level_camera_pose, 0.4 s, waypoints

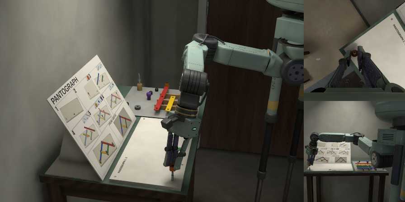R 64 635 936, -21 96 -20, -67 1 74, 17. Base. Camera 706, 0 42 91, 100 0 0
R516659484479596480433501574017 B500500500

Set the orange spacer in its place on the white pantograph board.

R516661484479596480432500573000
